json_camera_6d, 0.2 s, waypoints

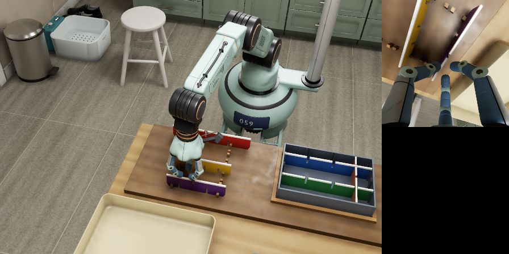R -12 128 1297, -1 72 69, -24 67 -70, 20, tips 0 -18 146, 16 9 147, -16 9 147. Base. Camera 1085, 1 -73 -69
{"arm": {"position": [-0.012, 0.128, 1.297], "rotation": [0.970, 0.178, -0.167, -0.244, 0.666, -0.705], "gripper": 0.020, "thumb": [0.000, -0.018, 0.146], "index": [0.016, 0.009, 0.147], "middle": [-0.016, 0.009, 0.147]}, "base": [0.000, 0.000, 0.000]}

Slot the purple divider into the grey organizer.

{"arm": {"position": [-0.012, 0.131, 1.300], "rotation": [0.970, 0.179, -0.167, -0.244, 0.666, -0.705], "gripper": 0.025, "thumb": [0.000, -0.022, 0.146], "index": [0.020, 0.011, 0.147], "middle": [-0.020, 0.011, 0.147]}, "base": [0.000, 0.000, 0.000]}
